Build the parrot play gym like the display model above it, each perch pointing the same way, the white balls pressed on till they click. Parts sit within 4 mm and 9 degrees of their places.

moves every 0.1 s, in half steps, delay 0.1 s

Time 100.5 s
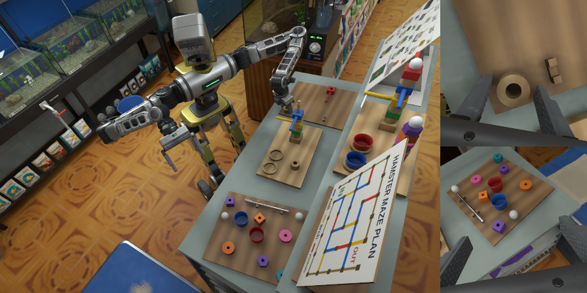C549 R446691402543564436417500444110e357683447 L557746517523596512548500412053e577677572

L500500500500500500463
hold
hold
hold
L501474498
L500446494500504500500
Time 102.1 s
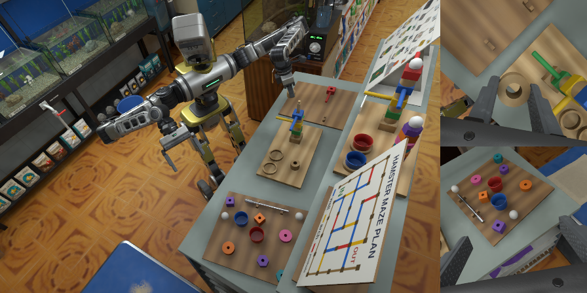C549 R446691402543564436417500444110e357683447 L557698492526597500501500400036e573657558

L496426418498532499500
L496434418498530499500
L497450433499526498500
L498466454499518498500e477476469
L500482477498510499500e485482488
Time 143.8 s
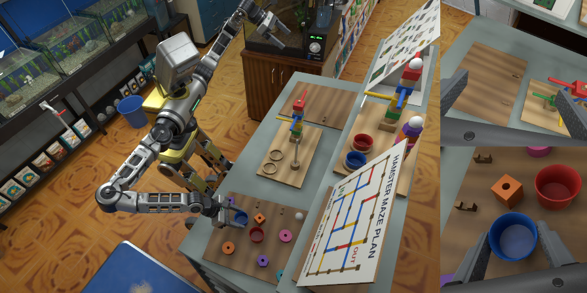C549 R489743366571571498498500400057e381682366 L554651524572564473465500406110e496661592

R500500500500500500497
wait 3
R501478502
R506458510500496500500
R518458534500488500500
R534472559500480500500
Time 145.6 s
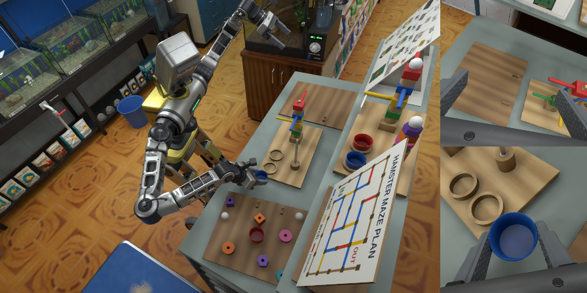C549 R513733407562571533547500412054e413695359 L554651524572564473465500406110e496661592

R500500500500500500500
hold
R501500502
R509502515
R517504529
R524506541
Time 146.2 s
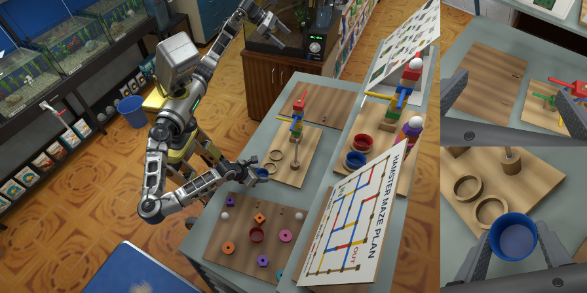C549 R514733409562571533547500412054e415696359 L554651524572564473465500406110e496661592

R528508544
R528508544
R526508544
R522506541
R519506532500498500500
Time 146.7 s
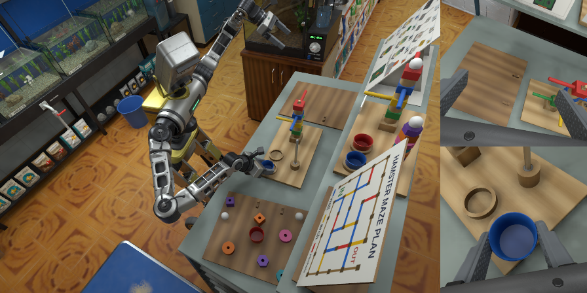C549 R521735421562571534548500412054e428701361 L554651524572564473465500406110e496661592

R510504517
hold
hold
R499504502
R501510502
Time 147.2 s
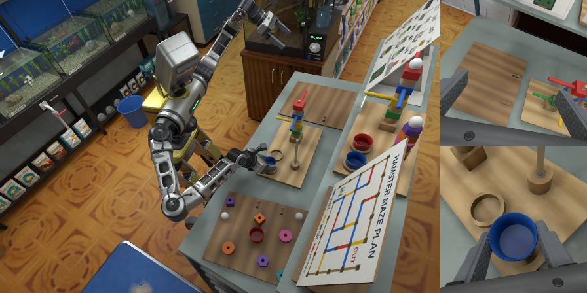C549 R524736425562571534548500412054e433702362 L554651524572564473465500406110e496661592

R500514500e500498500
R500516500
R501516498
R500518500
hold
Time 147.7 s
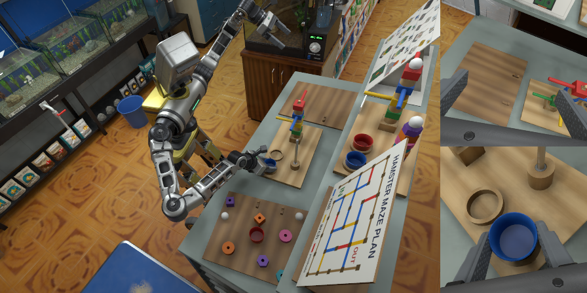C549 R524740425562571534548500412054e433703362 L554651524572564473465500406110e496661592

hold
hold
R500500500500500500517
hold
hold
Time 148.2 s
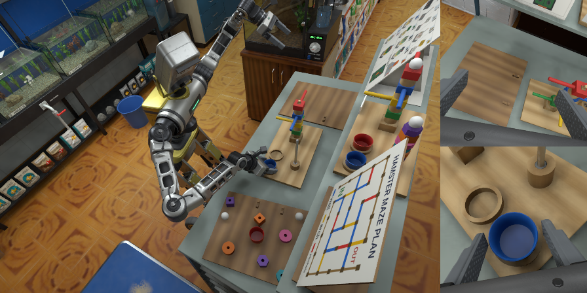C549 R524741425562571534548500412071e433704363 L554651524572564473465500406110e496661592

hold
R493492496
R478476488
R463460476498502499500
R454454461498502501500
R455464441498504506500
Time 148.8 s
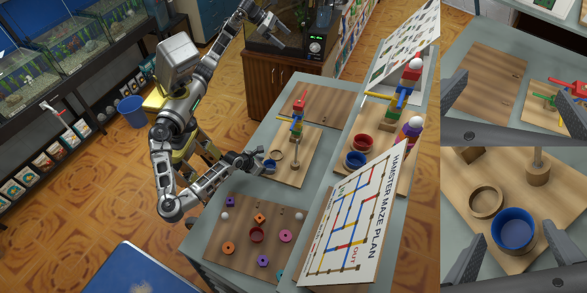C549 R519736423562571533548499412071e428701361 L554651524572564473465500406110e496661592

R465482419497508510500
R471496404497510512500
R473500398497510512500
R471500395495510511500
R471502395495510511500
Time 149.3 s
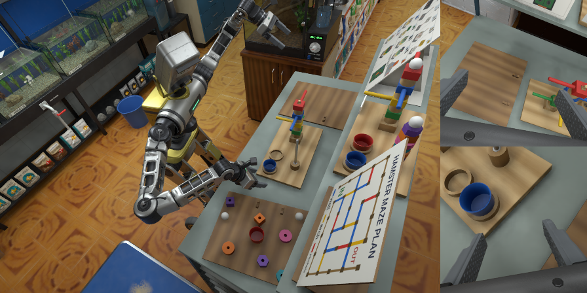C549 R510731401559576527542501409071e411693358 L554651524572564473465500406110e496661592

R473502398495510513500
R473500398495512513500
R473500398495512511500
R471502397495512511500
R470502399495510513500
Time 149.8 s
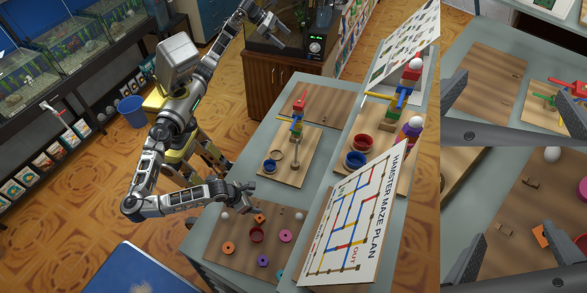C549 R502731373552583518532500405071e402690359 L554651524572564473465500406110e496661592

R472500400495510513500
R477500413497510510500
R482500435498508508500
R489500462497504505500
R496500484
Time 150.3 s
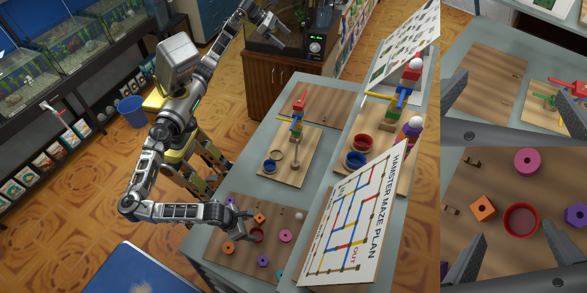C549 R495731349545588512524501403071e401689359 L554651524572564473465500406110e496661592

hold
hold
hold
R510516503
R519532505
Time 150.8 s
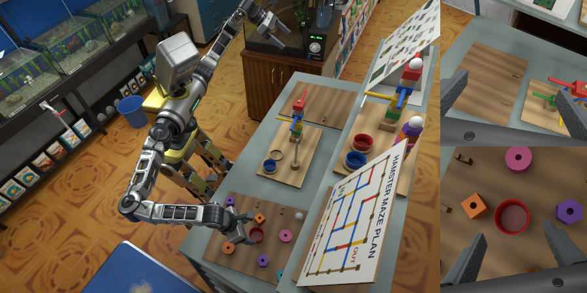C549 R495731347544589510523499403071e401689359 L554651524572564473465500406110e496661592

R523542506
R523544506
R521540507e519504497
R517532506
R510516503
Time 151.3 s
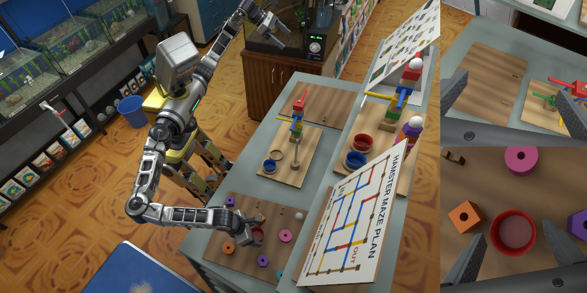C549 R501742349544589510523500403071e406692359 L554651524572564473465500406110e496661592

hold
hold
R500500500502500501497
R500500500502500501496
R500500500500500500500
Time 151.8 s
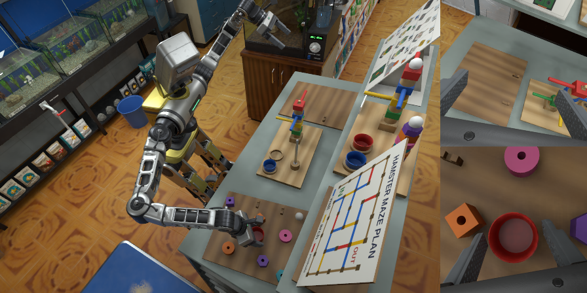C549 R502744349544589511523500403067e407692359 L554651524572564473465500406110e496661592

R500500500500500500497
hold
R500500500500500500497
hold
R500500500500500500497
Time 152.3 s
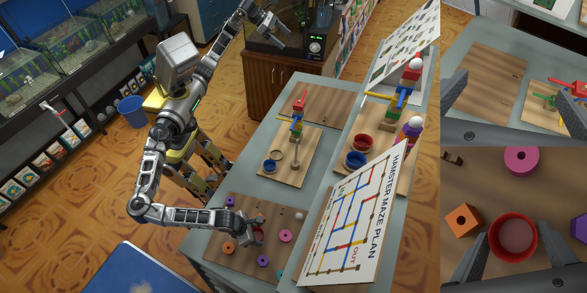C549 R502744349544589511523500403061e407692359 L554651524572564473465500406110e496661592

hold
R500500500500500500497
hold
R502500501500500500497
hold
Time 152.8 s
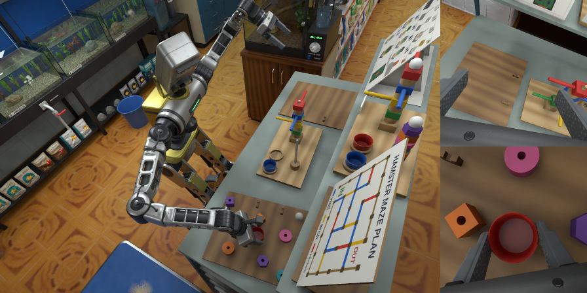C549 R502744349544589511523500403054e407692359 L554651524572564473465500406110e496661592

hold
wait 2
R499476504
R499452510500498500500
R501444537500492500500
R501450566500486500500
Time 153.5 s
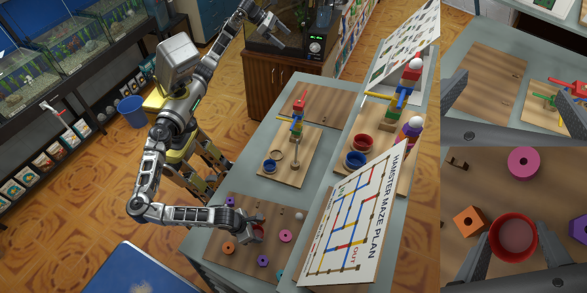C549 R502739350544589511524500403054e407691358 L554651524572564473465500406110e496661592

R500456587500482500500
R500458595500480500500
R501462599500478500500
R503462600500478500500
R503462600500480500500
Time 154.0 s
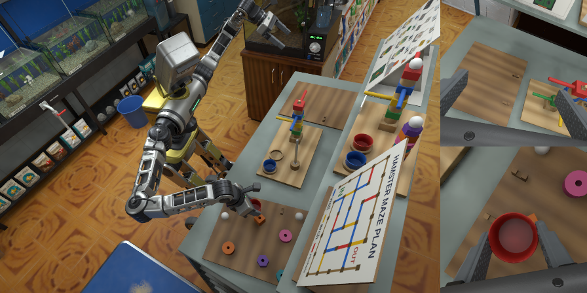C549 R502727373542589518539500408054e408690358 L554651524572564473465500406110e496661592

R501460599500480500500
R501462599502478501500
R503464600502478501500
R507472601500478500500e559490503
R513480602500476500500
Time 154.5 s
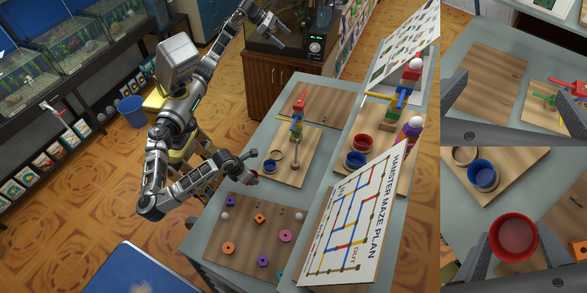C549 R502717400538589525556500417054e419689358 L554651524572564473465500406110e496661592

R519496602502474501500
R528514600502472501500
R537534590500474500500
R543548579500474500500
R545560565501476498500
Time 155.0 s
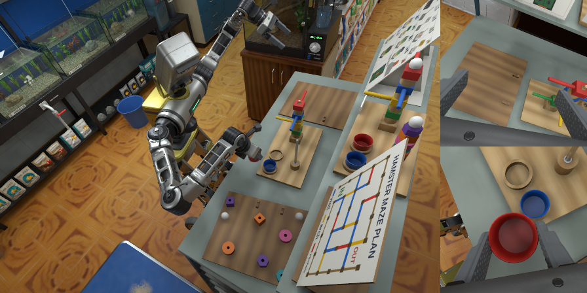C549 R508718426530589533574500433054e440690363 L554651524572564473465500406110e496661592

R546566555501478498500
R537556539500484500500
R525540523500490500500
R512520509
R503506503501498498500
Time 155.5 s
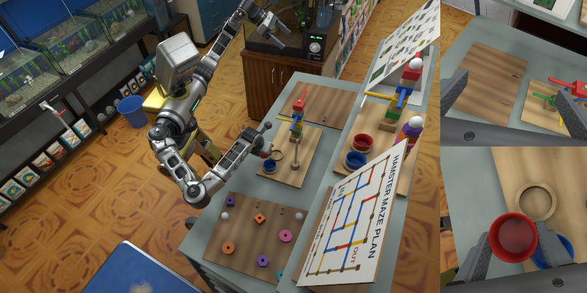C549 R519732439524589538585500447054e453697370 L554651524572564473465500406110e496661592

hold
hold
R518504503
R535508507
R545512512
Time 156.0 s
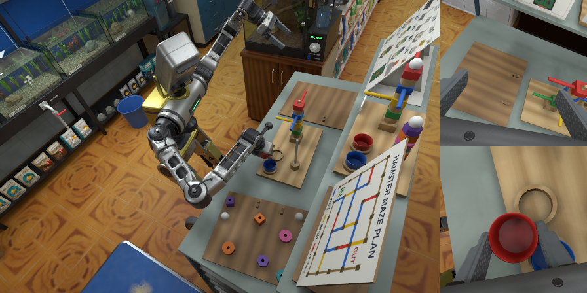C549 R520733440524589538585499448054e455698371 L554651524572564473465500406110e496661592

R546510512
R543510511502500501500
R535508509
R519506505
hold
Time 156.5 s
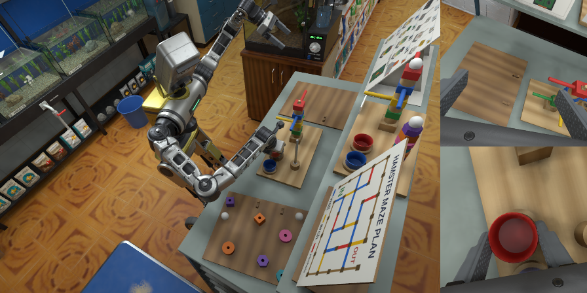C549 R532736443523589539585500448054e463699378 L554651524572564473465500406110e496661592

hold
hold
R500504500498500501500
R500508500
R500514500
R500518500
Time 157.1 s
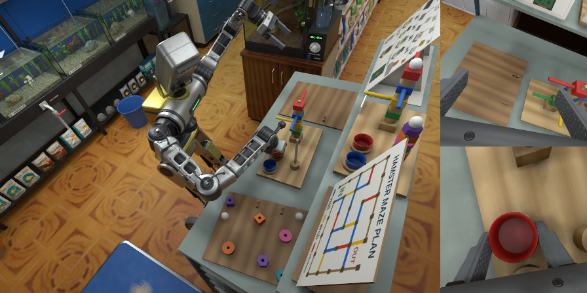C549 R532737443523589538585500448054e463699378 L554651524572564473465500406110e496661592

R500518500
R501516498
hold
R500504500
hold
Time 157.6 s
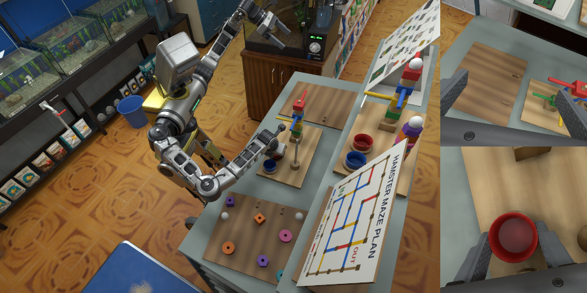C549 R533741443523589538585500448054e463701378 L554651524572564473465500406110e496661592

hold
R500500500500500500517
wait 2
R500500500
R497490495
R491470487
